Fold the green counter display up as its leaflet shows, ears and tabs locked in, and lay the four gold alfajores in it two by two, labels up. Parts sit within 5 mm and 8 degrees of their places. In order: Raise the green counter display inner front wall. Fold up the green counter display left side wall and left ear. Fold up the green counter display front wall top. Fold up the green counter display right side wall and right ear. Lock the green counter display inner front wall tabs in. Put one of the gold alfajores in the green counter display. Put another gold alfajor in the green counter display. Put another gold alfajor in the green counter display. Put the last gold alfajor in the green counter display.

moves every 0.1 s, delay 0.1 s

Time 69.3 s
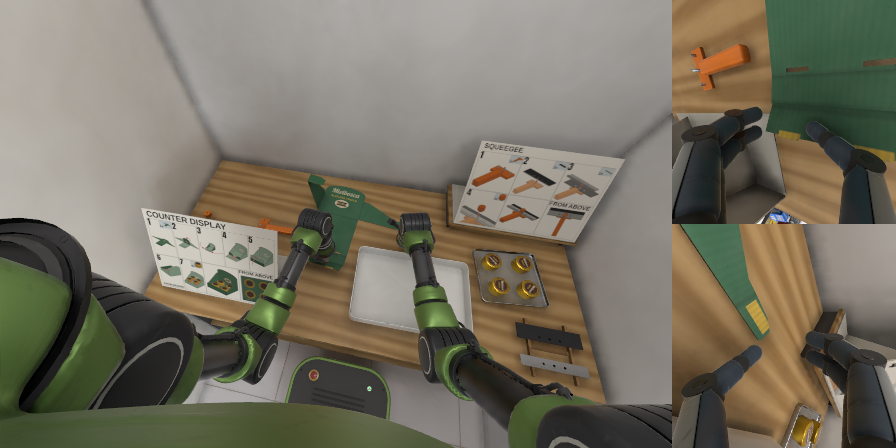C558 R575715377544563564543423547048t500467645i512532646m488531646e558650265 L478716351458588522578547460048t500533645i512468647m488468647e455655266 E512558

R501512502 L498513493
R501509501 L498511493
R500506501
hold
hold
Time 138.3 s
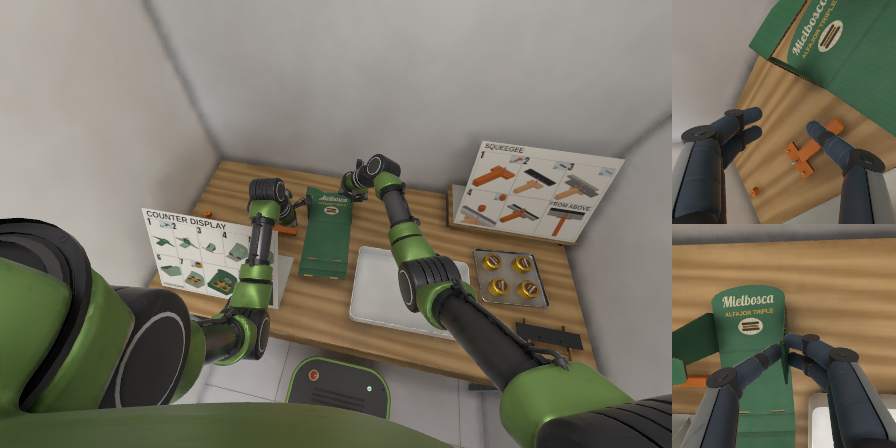C558 R517693398501596529599503490001t500490644i512509646m488509644e549631294 L463693384496574567537563432048t500533646i512468647m488468647e453654273 E512558

L529525457493456491500
L530528459497457487500
L531532463503458483500
L532534467508461481500
L529534472510466482500
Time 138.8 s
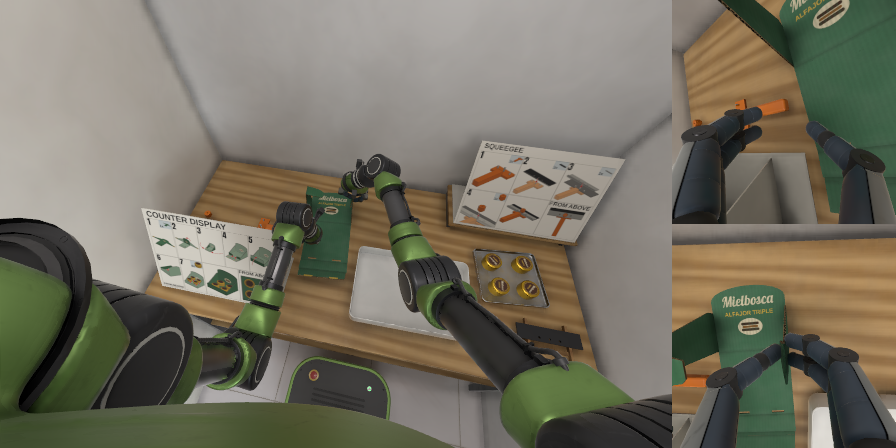C558 R517693398500596529599503490001t500490644i512509646m488509644e548631294 L475706365470582549582548470048t500533646i512468647m488468647e452656259 E512558

L525532478510472484500
L517530485508481488500
L510529491505489493500
L504527495503495496500
Rt500507497m500489494 L502524497
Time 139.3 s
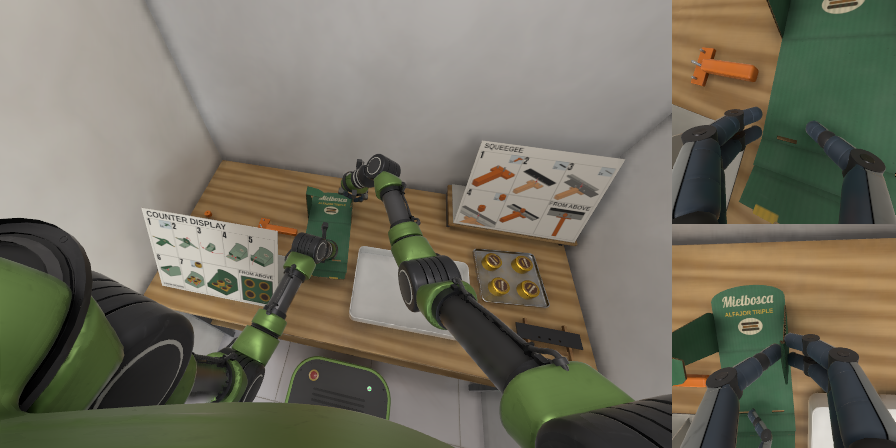C558 R517693398500596529599503490001t500490644i512509646m488509644e548631294 L483719358468582548594534503048t500533646i512468647m488468647e450656252 E512558

L501517498
hold
hold
Lt500503500
Lt500504501
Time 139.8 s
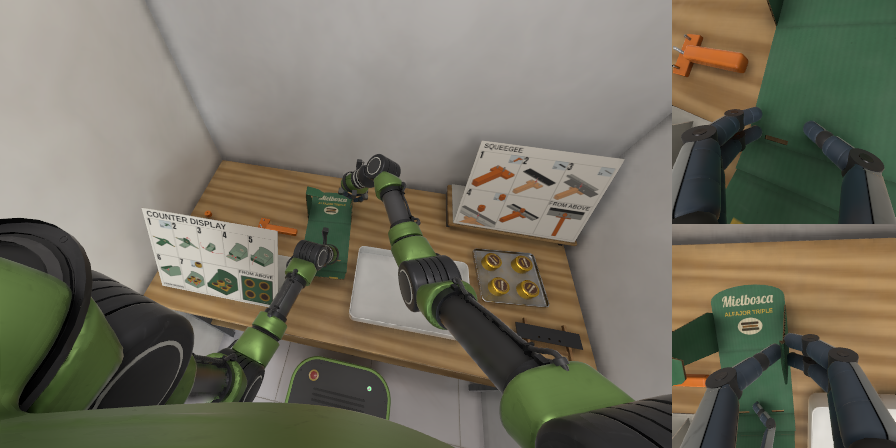C558 R517693398500596529599503490001t500490644i512509645m488508644e548631295 L484723359470582549595532505045t500530645i512468647m488468647e450656253 E512558

Lt500505501
Lt500506501
L498505499
R500500495500500499500 L498506499t500507502
R499500490
R498499484500500498500 L498506499499500502500t500508502
R497500480 Lt500509502
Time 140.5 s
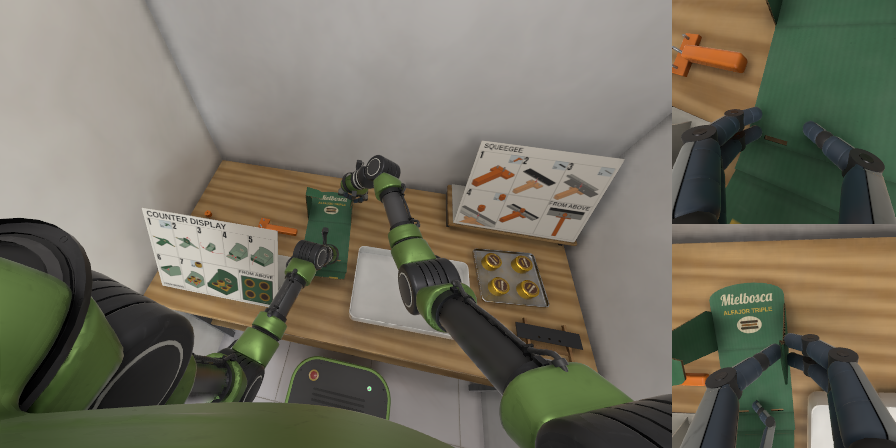C558 R517693396501595530599502489001t500490644i512508645m488508644e548633293 L484723359470582549595532505044t500530645i512468647m488468647e450656253 E512558

R497501476500500499500 Lt500510502
R497502474501500499500
R497504472 Lt500511502
R497507469 Lt500512502
R497509468500500500500
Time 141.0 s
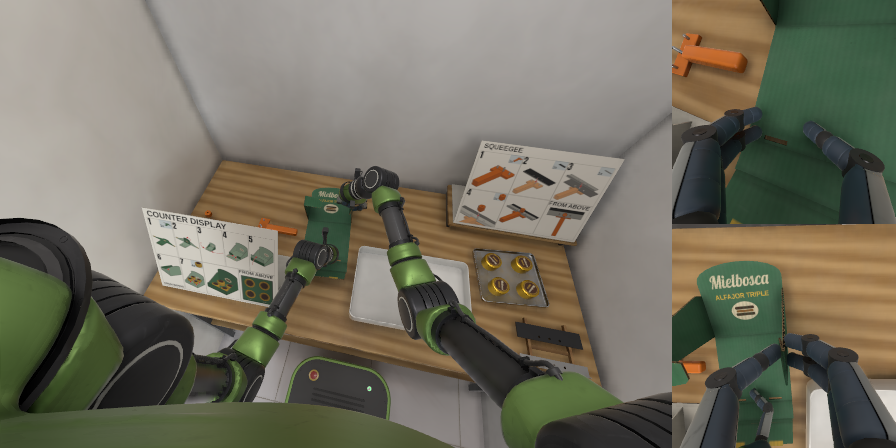C558 R516693387503595531599501490001t500490644i512508645m488508644e549640284 L484723359470582549595532505045t500530645i512468647m488468647e450656253 E512558

R497511467500500500500 L498506499t500513502
R497513469501500500500 L498503499
R497515471 L498498499t500514502
R498515476 L495487495497502501500t500502501i500501500m500501500
R499513480 L489471488493507500500t500494499i500505499m500505499
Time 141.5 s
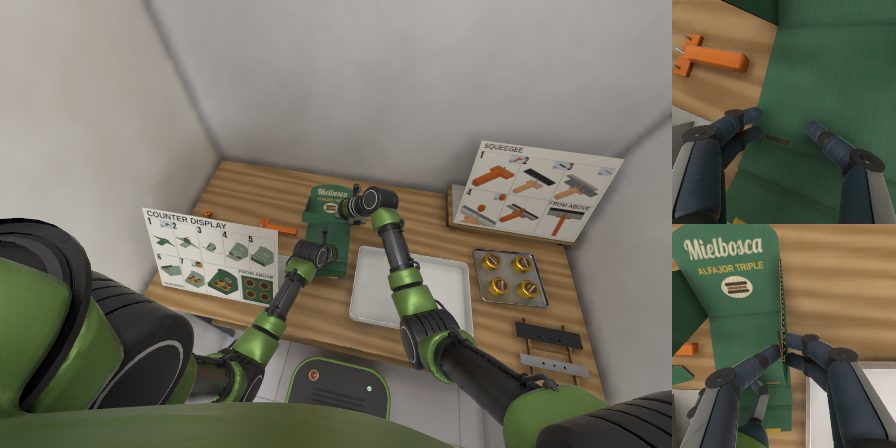C558 R515697375503594533599501490002t500490644i512508645m488508643e550647272 L484723359470582549595532505049t500534646i512468647m488468647e450656253 E512558

R499512483500500499500 L483453484491515501500t500484497i500508499m500508499
R499512485 L481441484491523504500t500482495i500511497m500511497
R499512486 L483436491493531508500t500499501i500501501m500502501
R499512487500500500500 L487437499495537512500t500502502i500499501m500500501
R499512488 L492444515498540515500t500498500i500503500m500503500
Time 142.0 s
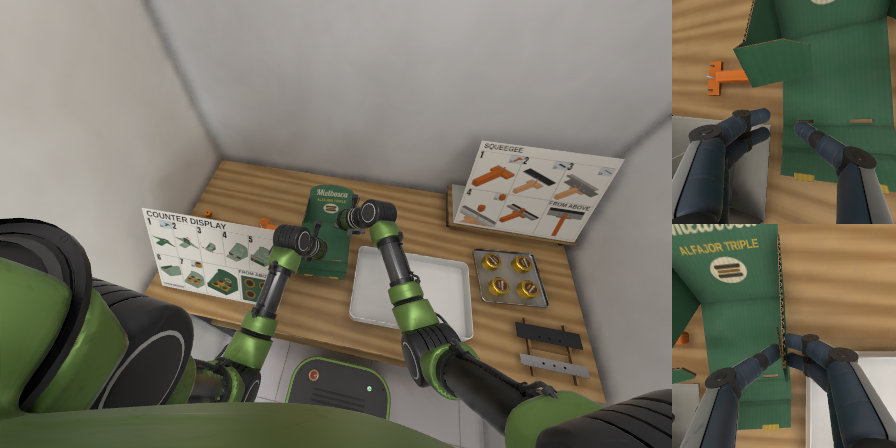C558 R514701369503594533599500490002t500489644i512508645m488508643e551650265 L478703354479586547590536475029t500522644i512476646m488476646e449656249 E512558

R500513488 L498455532499539518500t500499500i500501500m500501500
R500514488501500500500 L503469549500536519500t500494498i500505499m500505499
R500515488 L507482561501532518500t500503501i500500501m500499501
R499516488 L509491566501529516500
R499517488 L510496565502529514500
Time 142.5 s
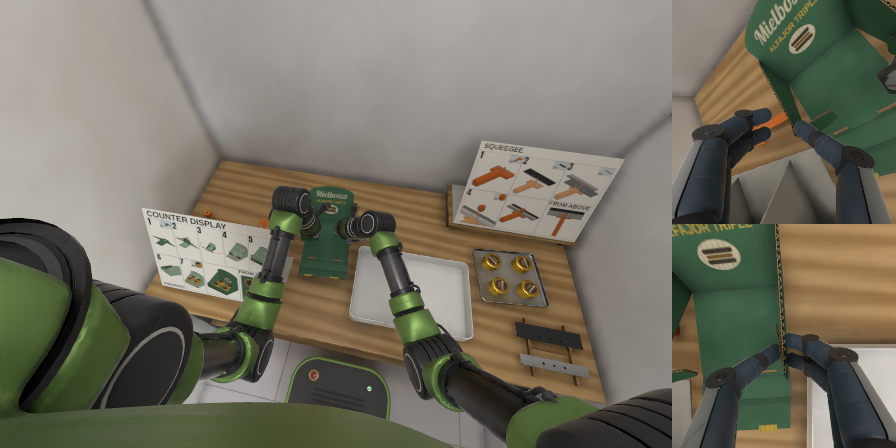C558 R514706364503594535599500490002t500489644i512508645m488508643e551652260 L478688371486581556555554436026t500521644i512478646m488478646e454655267 E512558

R499518489 L510497562502533510500t500502501
R499518489500500500500 L510497557502537506500
R499519489501500500500 L508496550501537503500
R499519489 L507497540501533501500
R500516491 L505497528500525500500
